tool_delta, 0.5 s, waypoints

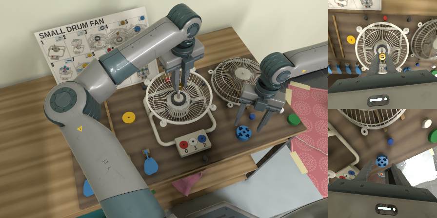R 286 776 392, -7 98 -20, 93 0 -36, 69. L 39 659 491, 0 100 -1, 87 1 49, 21. Base. Camera 849, -2 86 51, 100 2 0

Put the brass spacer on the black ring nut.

R499499500500500500500 L500499503498500500479 B500500500
